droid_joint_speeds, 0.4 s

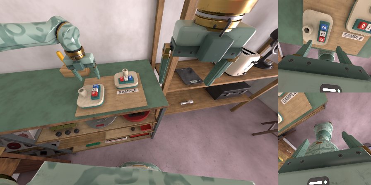R joints 124 32 -79 117 -102 125 -133, 333 -100 343, 0 0 -100, 0 -100 0, 110. L joints 119 52 -113 99 -108 99 -152, 495 294 183, 1 0 -100, 25 -97 0, 80. Torso joints 336. Base. Camera 143 6 507, 64 5 -77, 7 -100 0

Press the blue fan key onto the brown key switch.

[0.00, 0.00, 0.00, 0.00, 0.00, 0.00, 0.00, 0.00, 0.06, 0.03, 0.02, 0.12, 0.00, 0.06, 0.07, 0.27, 0.000, 0.000, 0.000, 0.000]
